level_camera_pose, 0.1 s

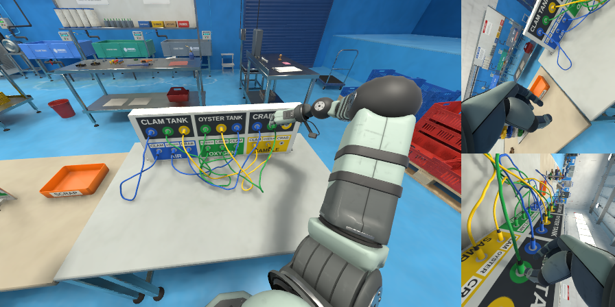R 197 355 593, -9 72 69, -100 -8 -4, 11, tips 12 22 104, 13 57 105, 6 36 62, -9 33 56. L -468 289 93, -20 98 -3, 19 1 -98, 11, tips 13 -23 104, 13 -56 105, 6 -36 63, -8 -34 56. Base. Head -35 41. Camera 1369, 0 66 75, 100 0 0
R549589398491572569400492496011t500500500i500500500m500500500r500500500 L383572273480598497519501402011t500500500i500500500m500500500r500500500 B500500500 E500500

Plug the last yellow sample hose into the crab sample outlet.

R543584393497577563400493504011i500499500m500501500r500501500 Lt499500500r500500499
